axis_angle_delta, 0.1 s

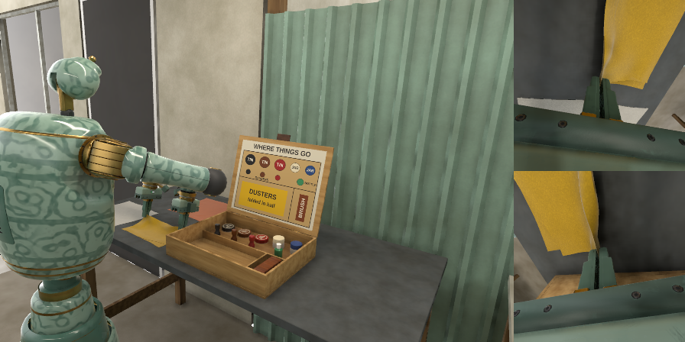R 424 -113 43, -23 0 -97, 97 1 -23, 3. L 424 127 42, -23 -1 -97, -97 -2 23, 3. Base. Camera -423 -1101 599, 78 58 -23, 60 -80 4

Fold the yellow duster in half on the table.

right position: 0.6 0.0 -1.1; rotation: 0.00 0.99 -0.12 0.8; gripper: 0.0
left position: 0.6 0.0 -1.1; rotation: 0.10 0.99 -0.06 0.5; gripper: 0.0
base: 0.0 0.0 0.0
